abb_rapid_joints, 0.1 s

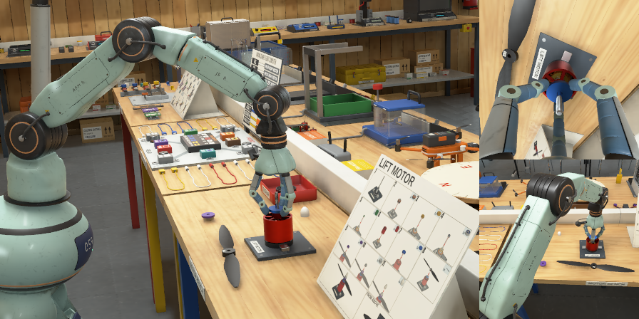R joints 14 41 75 2 58 -22, 576 -146 99, 0 0 -100, 99 12 0, 35, tips 0 -26 146, 22 13 146, -22 12 146. Torso joints 292. Base. Camera 602 -1868 662, -6 97 -25, 100 5 -6
MoveAbsJ [14.1,41.1,74.6,2.0,57.9,-21.9], vmax, fine, tool0;
g_MoveTo 35.3;
Set_thumb [0.0,-26.4,146.4];
Set_index [22.3,12.8,146.4];
Set_middle [-21.8,11.8,146.2];
Set_torso [292.1];
Set_base [0.0,0.0,0.0];

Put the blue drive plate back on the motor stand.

MoveAbsJ [14.1,41.2,74.3,2.0,58.1,-21.9], vmax, fine, tool0;
g_MoveTo 34.2;
Set_thumb [0.0,-27.4,146.4];
Set_index [23.3,13.8,146.4];
Set_middle [-22.8,12.8,146.2];
